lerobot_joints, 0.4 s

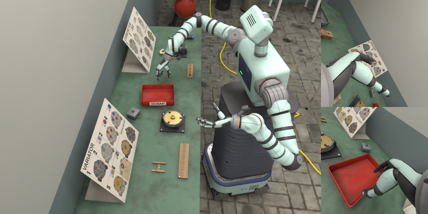R joints 69 77 -62 112 90 -58 66, 516 -207 115, -10 26 -96, 98 20 -5, 39, tips 13 4 105, 13 75 105, 5 36 63. L joints -2 53 40 143 81 -57 136, 408 316 347, 57 -81 15, -81 -53 26, 81, tips 13 10 103, 18 -89 104, 3 -89 105. Torso joints 239. Base. Camera 710 1135 1290, -9 -68 -73, -99 15 -3
{"right_j1.pos": 68.6, "right_j2.pos": 76.6, "right_j3.pos": -62.2, "right_j4.pos": 112.2, "right_j5.pos": 90.0, "right_j6.pos": -57.7, "right_j7.pos": 66.2, "right_grip.pos": 49, "right_thumb_x.pos": 13.1, "right_thumb_y.pos": 3.7, "right_thumb_z.pos": 104.6, "right_index_x.pos": 12.5, "right_index_y.pos": 74.8, "right_index_z.pos": 105.3, "right_middle_x.pos": 5.3, "right_middle_y.pos": 36.3, "right_middle_z.pos": 62.5, "left_j1.pos": -2.3, "left_j2.pos": 52.9, "left_j3.pos": 40.3, "left_j4.pos": 142.9, "left_j5.pos": 81.0, "left_j6.pos": -56.7, "left_j7.pos": 136.1, "left_grip.pos": 100, "left_thumb_x.pos": 12.7, "left_thumb_y.pos": 10.3, "left_thumb_z.pos": 103.3, "left_index_x.pos": 17.8, "left_index_y.pos": -89.0, "left_index_z.pos": 104.3, "left_middle_x.pos": 3.4, "left_middle_y.pos": -89.5, "left_middle_z.pos": 105.3, "t1.pos": 239.4, "forward.pos": 0.0, "left.pos": 0.0, "turn_left.pos": 0.0}

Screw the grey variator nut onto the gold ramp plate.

{"right_j1.pos": 63.3, "right_j2.pos": 84.3, "right_j3.pos": -63.0, "right_j4.pos": 112.6, "right_j5.pos": 81.0, "right_j6.pos": -57.0, "right_j7.pos": 65.6, "right_grip.pos": 49, "right_thumb_x.pos": 13.1, "right_thumb_y.pos": 3.8, "right_thumb_z.pos": 104.7, "right_index_x.pos": 12.6, "right_index_y.pos": 75.0, "right_index_z.pos": 105.0, "right_middle_x.pos": 5.3, "right_middle_y.pos": 36.4, "right_middle_z.pos": 61.9, "left_j1.pos": -2.3, "left_j2.pos": 53.0, "left_j3.pos": 40.2, "left_j4.pos": 142.8, "left_j5.pos": 80.9, "left_j6.pos": -56.7, "left_j7.pos": 136.2, "left_grip.pos": 100, "left_thumb_x.pos": 12.7, "left_thumb_y.pos": 10.2, "left_thumb_z.pos": 103.3, "left_index_x.pos": 17.8, "left_index_y.pos": -89.0, "left_index_z.pos": 104.3, "left_middle_x.pos": 3.4, "left_middle_y.pos": -89.4, "left_middle_z.pos": 105.3, "t1.pos": 239.3, "forward.pos": 0.0, "left.pos": -0.2, "turn_left.pos": 0.0}
